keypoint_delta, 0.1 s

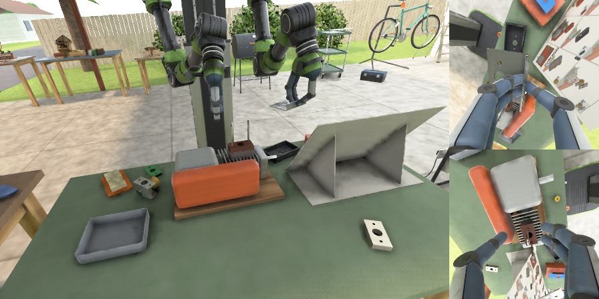R -39 253 648, 0 100 -3, -4 3 100, 54, tips 0 -36 145, 12 35 146, -12 35 147. L 223 253 701, -11 99 13, 59 17 -79, 0, tips 0 7 144, 12 -6 146, -12 -7 146. Base. Camera 532, -3 52 86, 100 6 0

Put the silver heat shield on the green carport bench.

R559505507514501502491498509t500500500i500500500m500500500 L566508536498500498494500494t500479488i500521488m500518491 B500500500
